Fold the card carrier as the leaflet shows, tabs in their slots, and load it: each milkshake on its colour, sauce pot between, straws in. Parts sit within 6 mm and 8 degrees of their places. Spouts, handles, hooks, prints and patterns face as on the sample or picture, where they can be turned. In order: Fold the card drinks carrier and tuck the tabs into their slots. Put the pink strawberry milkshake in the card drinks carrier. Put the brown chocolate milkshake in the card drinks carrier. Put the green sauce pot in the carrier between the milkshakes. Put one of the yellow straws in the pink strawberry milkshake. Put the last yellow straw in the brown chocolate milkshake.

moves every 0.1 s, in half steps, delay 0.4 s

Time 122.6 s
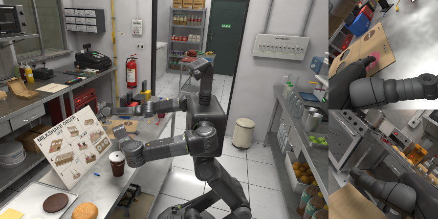C525 R364707586462592491410461480000t599552583i520541616m505545616r490539569l480538563e480657589 L441708552499600509510509401096t616507557i526359600m504347602r483355597l462376584e472650453

R524498496i500500499 L504522495i499503504m499503505
R515496497i500496496 L501518493i498507507m498507508
R508490496i500492494e506496512 Li497511511m497510512r499502503
R505478497i499486491 Li496510510m496504506r498503504
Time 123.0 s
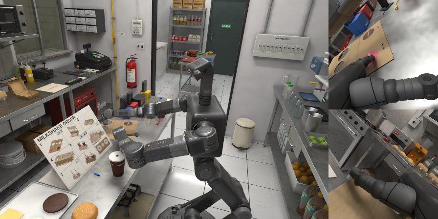C525 R368708586462592492410461480000t599552583i520544618m505545616r490539569l480538563e484663595 L441711553499599512510512401096t616507557i527357597m505344598r483355597l462376584e472652453

R507462498i499487492 Li495512511m495499498r499501501
R510440498 Li494513512m495495493r500500499
R514424498i498489494 Li493513511m495495493r501498497
R520416498 Li491513511m499495493r501499498
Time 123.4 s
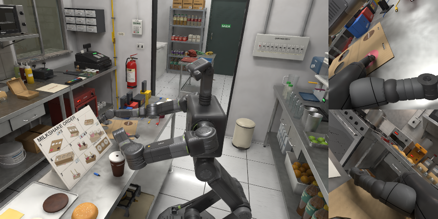C525 R369707586462592492410461480000t599552583i520546618m505545616r490539569l480538563e486664598 L441711553498599514509514401096t616507557i527358599m505345601r482355598l462376584e472653452

R527418498i499491496 Li489513511m503500500r501500500
R534420499500500497500i500493497 Li488512511m504504505r500501501
R540424498i500496499 L496514492i487511510m503506508
R542426498501500496500i500499500
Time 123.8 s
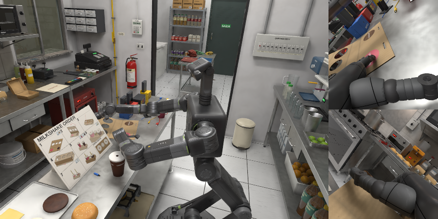C525 R371693586462592492410461480000t599552583i520540615m505545616r490539569l480538563e488661604 L441712553498599514508514401096t616507557i528358598m500340594r483354596l462376584e472653452

R548428498502500494500i500502500 Li493513512m501505507r499501502
R554430497502502494500i501504500 Li498513512m502508510r499503504
R558436498501506496500i501506501e524480540 Li503513512m502509510r498504505
R562440496499508494500i501504499e526480538 Li506513512m502504505
